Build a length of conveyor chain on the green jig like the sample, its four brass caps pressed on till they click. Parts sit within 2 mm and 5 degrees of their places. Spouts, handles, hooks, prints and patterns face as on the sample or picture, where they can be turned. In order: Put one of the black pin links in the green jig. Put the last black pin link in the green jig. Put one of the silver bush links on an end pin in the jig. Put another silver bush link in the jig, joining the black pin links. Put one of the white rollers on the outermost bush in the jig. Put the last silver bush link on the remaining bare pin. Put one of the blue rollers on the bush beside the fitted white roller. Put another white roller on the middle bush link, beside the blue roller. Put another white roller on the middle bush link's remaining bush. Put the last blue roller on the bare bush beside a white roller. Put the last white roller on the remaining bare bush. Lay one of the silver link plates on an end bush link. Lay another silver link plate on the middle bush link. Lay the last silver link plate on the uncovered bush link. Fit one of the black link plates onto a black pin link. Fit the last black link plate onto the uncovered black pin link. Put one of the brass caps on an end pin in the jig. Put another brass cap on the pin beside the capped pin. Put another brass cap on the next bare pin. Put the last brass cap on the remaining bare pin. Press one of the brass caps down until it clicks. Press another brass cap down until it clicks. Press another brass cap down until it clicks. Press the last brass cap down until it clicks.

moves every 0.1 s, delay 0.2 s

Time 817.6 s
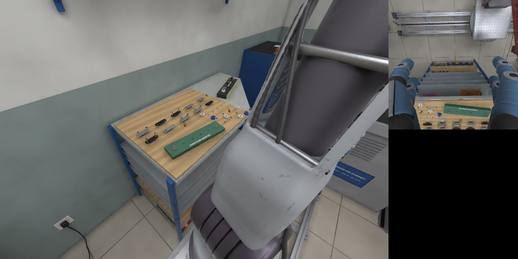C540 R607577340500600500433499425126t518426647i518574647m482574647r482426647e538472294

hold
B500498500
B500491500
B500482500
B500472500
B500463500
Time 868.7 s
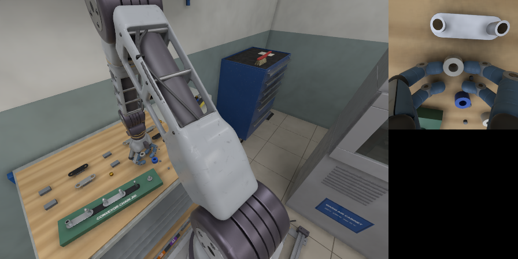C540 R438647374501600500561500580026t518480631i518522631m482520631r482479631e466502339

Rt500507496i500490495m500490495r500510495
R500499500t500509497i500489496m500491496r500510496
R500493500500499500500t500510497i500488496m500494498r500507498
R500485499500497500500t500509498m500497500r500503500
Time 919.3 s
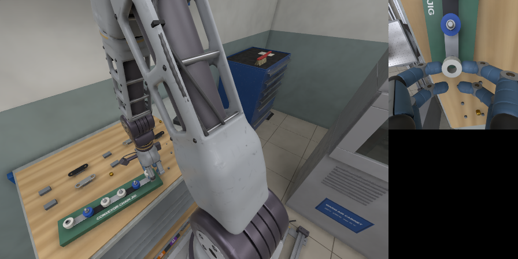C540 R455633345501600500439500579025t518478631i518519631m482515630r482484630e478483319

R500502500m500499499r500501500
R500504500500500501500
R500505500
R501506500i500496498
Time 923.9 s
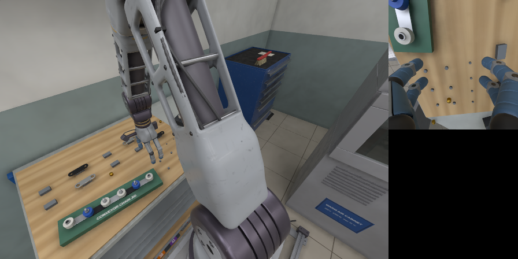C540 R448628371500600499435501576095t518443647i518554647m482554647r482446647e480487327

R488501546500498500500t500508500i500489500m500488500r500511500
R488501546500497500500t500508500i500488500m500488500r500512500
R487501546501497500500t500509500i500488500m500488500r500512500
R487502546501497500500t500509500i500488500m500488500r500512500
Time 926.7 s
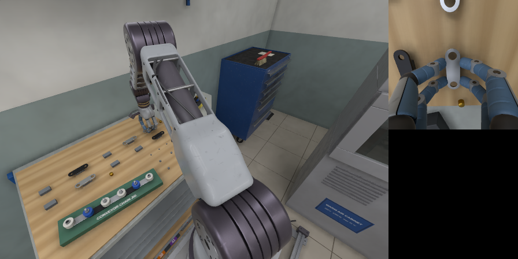C540 R433642426500600500426500567019t518483646i518518646m482518646r482483647e470523359

R498472492500501500500
R496466484500502500500
R493467472
R490474461500502500500
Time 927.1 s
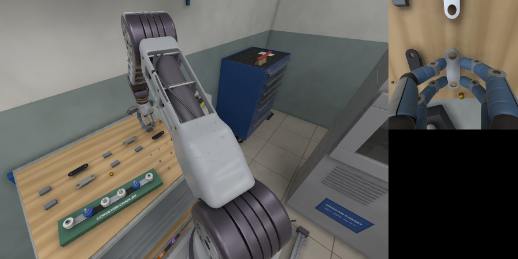C540 R433631422500600500427500568019t518483646i518518646m482518646r482483647e471516355

R488482452500502500500
R487488447500502500500
R486494445499502500500
R486497445499502500500
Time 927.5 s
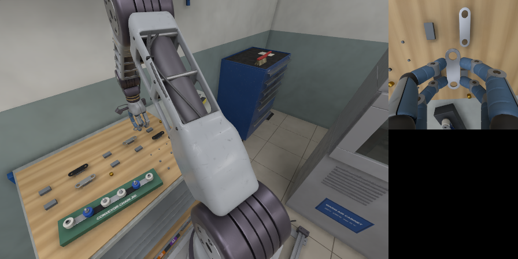C540 R429623406500600501428499570019t518483646i518518646m482518646r482483647e470505345

R486499445499503500500
R486499444
R486500445500502500500
R486500445500502500500
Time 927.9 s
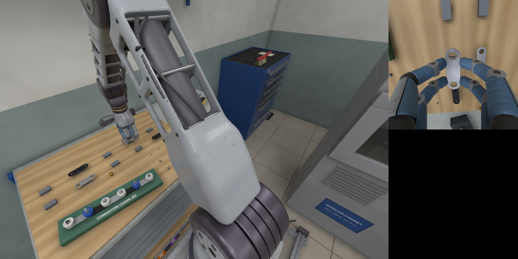C540 R423622382500600500431500572019t518483646i518518646m482518646r482483647e468496332

R486500445499503500500
R486499445
R486500444499502500500
R486500444500502500500
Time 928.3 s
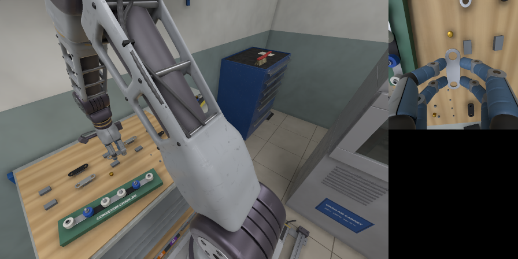C540 R416622359500600501433500575019t518483646i518518646m482518646r482483647e465491320

R486500445500503500500
R487499445499503501500
R487501445
R486502445499502500500
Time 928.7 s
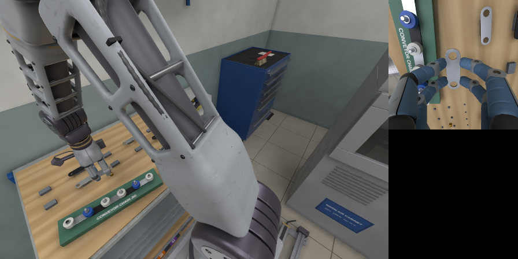C540 R410622335500600501436499577019t518483646i518518646m482518646r482483647e463487308

R486505446
R488507450499502500500
R492511465499502500500
R495513481
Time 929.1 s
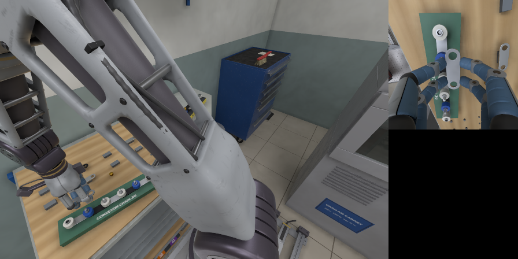C540 R405624312500600501438500579019t518483646i518518646m482518646r482483647e459486296

R498509493
hold
hold
hold
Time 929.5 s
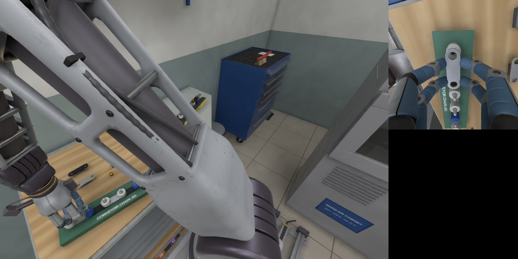C540 R403628305500600500439500579019t518483646i518518646m482518646r482483647e455488292

R500502500
R499504501
R499509501
R500511500
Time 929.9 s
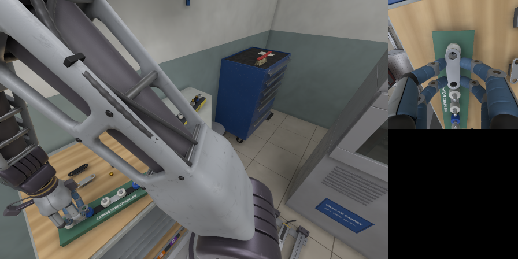C540 R403629305500600500439500579019t518483646i518518646m482518646r482483647e454489292

R500511500
R500508500
R500505500
R500503500
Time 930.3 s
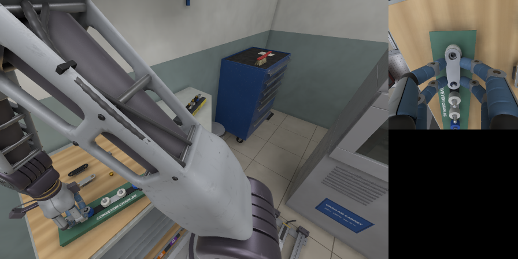C540 R403633305500600500439500579019t518483646i518518646m482518646r482483647e451491293

R500502500
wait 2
Rt500505498i500492497m500492497r500508497
R500500500t500501500i500499500m500499500r500501500
Rt500499500i500501500m500501500r500499500
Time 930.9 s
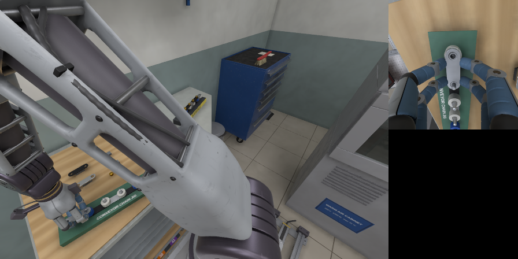C540 R403633305500600500439500579021t518482647i518519646m482519646r482482647e451491293

hold
R500499500t500499500i500501500m500501500r500499500
R500497500t500499500
R500489500t500495500i500505500m500505500r500495500
R499482502t500495500i500505500m500505500r500494500
R495480513500499500500
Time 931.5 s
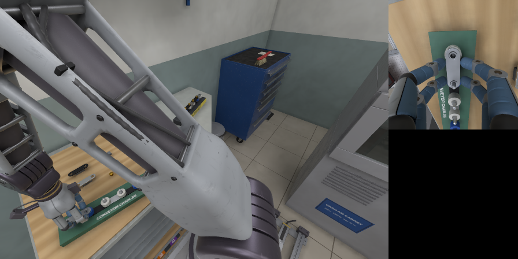C540 R403633305500600500439500579024t518480647i518520646m482520646r482481647e451491293

R488483526500497500500t500498500
R482488539500494500500
R478494547501493500500
R476501552501493500500
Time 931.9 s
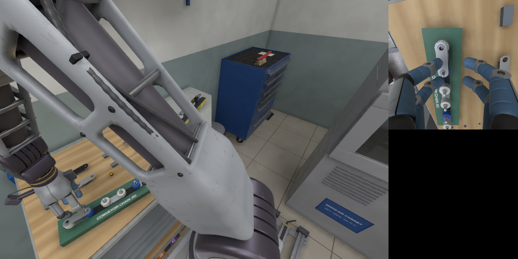C540 R398624315500600500436500577033t518475647i518525647m482525646r482475647e455489297

R476505551500493500500
R479515547500494500500
R482522539501494500500
R488525525501495501500
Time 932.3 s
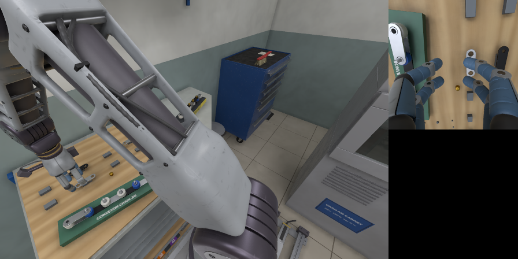C540 R389625334500600499429501571034t518475647i518525647m482525646r482475647e450495305

R495522511501497501500
R499514503
hold
R500500500500500500500
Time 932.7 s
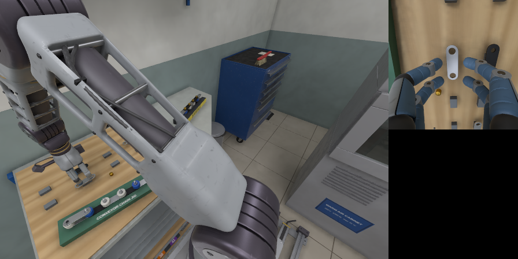C540 R385635343500600500425500566034t518475647i518525647m482525646r482475647e444504313

hold
hold
R500507499
R500515499t500502500i500498500m500499500r500502500
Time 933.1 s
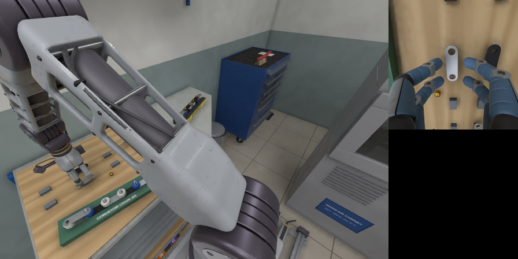C540 R385636343500600500425500566034t518475647i518525647m482525646r482475647e443505314

R501517500t500505500i500495500m500495500r500506500
R501512500t500505500m500492500
R500507500t500505500i500495500m500495500r500506500
Rt500505500i500495500m500495500r500506500
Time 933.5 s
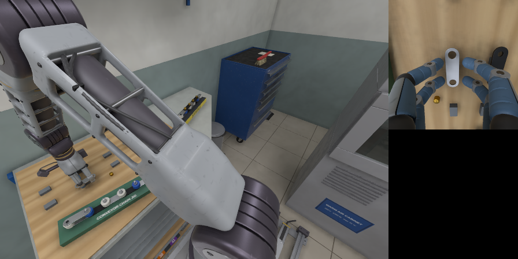C540 R385641343500600500425500566026t518479647i518521647m482521646r482479647e441508315

Rt500505500i500495500m500496500
Rt500502499i500496499m500496499r500505498
Rt500506497i500490496m500489496r500510496
Rt500510495i500484493m500483493r500516493
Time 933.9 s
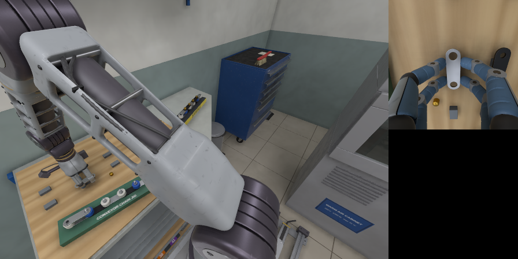C540 R385642343500600500425500566021t518482647i518519647m482519647r482482648e440509315

R500499500t500511495i500484493m500483493r500517493
R500493500500501500500i500485494
R501485500
R504473498500502500500
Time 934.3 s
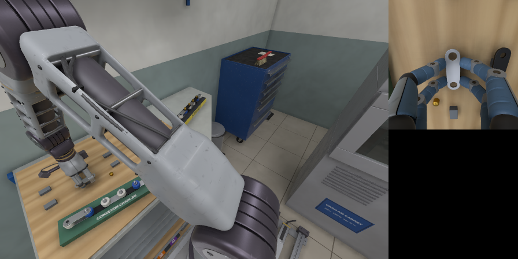C540 R385642343500600500425500566019t518483646i518517646m482518646r482483646e440508315

R509465495500503500500
R519465490500504500500
R528471485500505500500
R537479480499505500500
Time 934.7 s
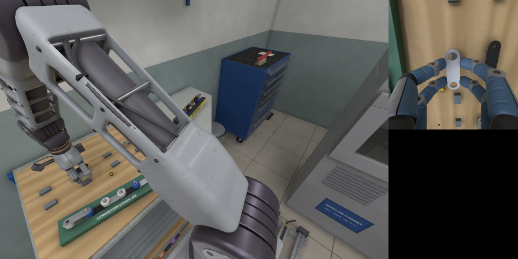C540 R388630341500600500428499569019t518483646i518517646m482518646r482483646e446502312

R543488477499505500500
R546495476500505499500
R546499476500505499500
R544504477500505500500
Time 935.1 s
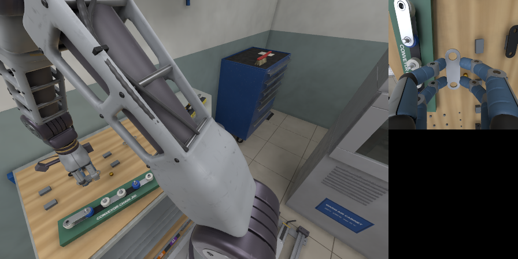C540 R405623332499600500433500574019t518483646i518517646m482518646r482483646e458489306

R541508479500505500500
R528511485
R515512492499502499500
R506509497
